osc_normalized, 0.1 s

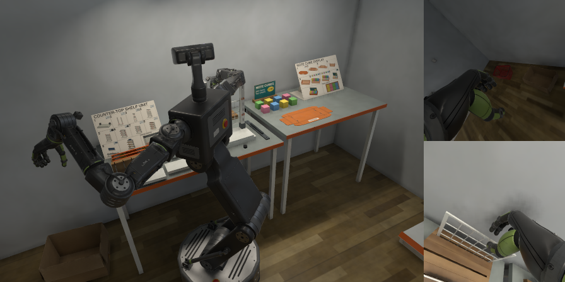R 394 -809 953, 10 -10 -99, 78 -61 14, 23, tips 15 28 124, 24 66 125, 6 65 125, -10 41 66, -21 39 59. L 379 502 1194, 9 2 -100, -96 -26 -9, 56, tips 15 -11 124, 21 -82 125, 4 -83 125, -13 -82 122, -27 -85 109. Base. Camera -597 976 1798, 43 -73 -53, -88 -47 -7

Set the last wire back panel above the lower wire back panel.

[0.000, 0.000, 0.000, 0.000, 0.000, 0.000, 0.53, 0.000, 0.000, 0.000, 0.000, 0.000, 0.000, 0.000, 0.000, 0.000, 0.000, 0.000, 0.000, 0.000, 0.000, 0.000, 0.000, 0.000, 0.000, 0.000, 0.000, 0.000, -0.18, 0.000, 0.000, 0.000, 0.000, 0.000, 0.000, 0.000, 0.000, 0.000, 0.000, 0.000, 0.000, 0.000, 0.000, 0.000, 0.000, 0.000, 0.000]
